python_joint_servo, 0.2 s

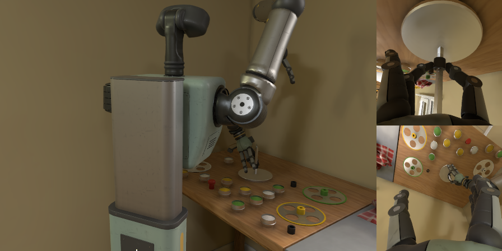R joints 160 16 -146 84 -84 66 36, 507 -238 490, 0 0 -100, 0 100 0, 126, tips 0 -75 145, 23 74 147, 0 74 147, -23 74 147. L joints 85 -1 -104 52 -48 26 -32, 625 -157 64, -4 -56 -83, 100 -7 -1, 19, tips 0 20 144, 23 -88 141, 0 -17 146, -23 -88 141. Torso joints 715. Base. Camera -836 -468 582, 88 41 -22, 42 -91 1
right.servo_j([2.790, 0.273, -2.540, 1.461, -1.466, 1.152, 0.634])
right.gripper.move(0.126)
right.move_thumb(0.000, -0.075, 0.145)
right.move_index(0.023, 0.074, 0.147)
right.move_middle(0.000, 0.074, 0.147)
right.move_ring(-0.023, 0.074, 0.147)
left.servo_j([1.489, -0.020, -1.820, 0.902, -0.832, 0.446, -0.563])
left.gripper.move(0.019)
left.move_thumb(0.000, 0.020, 0.144)
left.move_index(0.023, -0.088, 0.141)
left.move_middle(0.000, -0.017, 0.146)
left.move_ring(-0.023, -0.088, 0.141)
torso.move(0.715)
base.move(0.000, 0.000, 0.000)

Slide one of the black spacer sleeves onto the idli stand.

left.servo_j([1.449, -0.038, -1.841, 0.857, -0.804, 0.447, -0.585])
left.gripper.move(0.004)
left.move_thumb(0.000, 0.012, 0.142)
left.move_index(0.023, -0.093, 0.137)
left.move_middle(0.000, -0.005, 0.142)
left.move_ring(-0.023, -0.093, 0.137)
